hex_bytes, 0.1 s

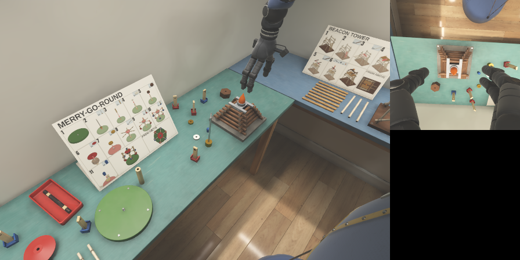R 264 511 781, -1 100 1, -69 0 -72, 119, tips 0 -71 177, 15 71 178, -15 70 178. Base. Camera 783, 1 72 69, 100 -1 0

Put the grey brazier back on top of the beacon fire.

8168087F180080080035F800800800800800800800800800800800800
